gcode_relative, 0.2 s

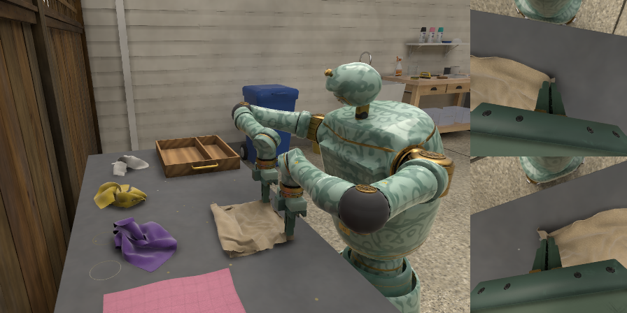R 400 -139 36, 0 1 -100, 7 100 1, 2. L 414 65 32, 0 -1 -100, 8 100 -1, 2. Base. Camera 841 816 563, -31 -89 -33, -94 33 0

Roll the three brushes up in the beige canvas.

T1 G91 G1 X6.2 Y0.0 Z19.0 A0.5 B-0.1 C0.0 S3.0
T2 G91 G1 X6.1 Y-0.2 Z15.0 A0.0 B0.0 C0.0 S3.0
